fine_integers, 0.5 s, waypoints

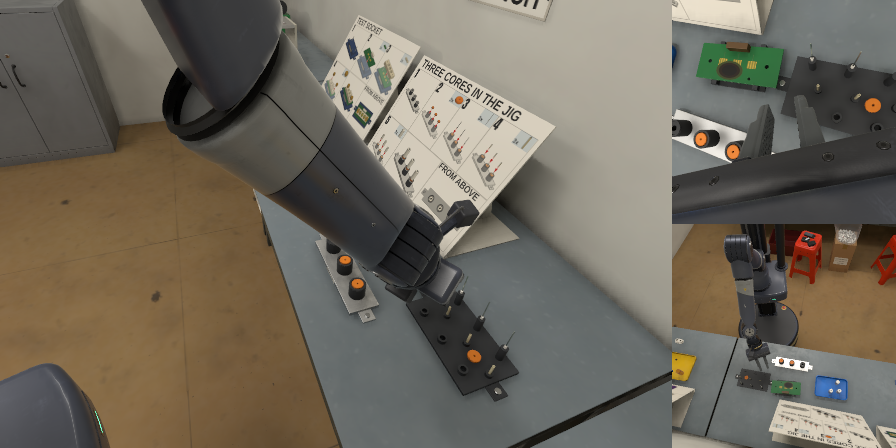R 620 21 102, 58 20 -79, 27 -96 -4, 25. Base. Camera 288 -196 516, 46 62 -64, 82 -57 3
62029,2112,10206,-28319,-3749,-9625,2517,0,0,0

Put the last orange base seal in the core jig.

64639,-8926,9389,-25908,-10615,-8188,2517,4,10,0
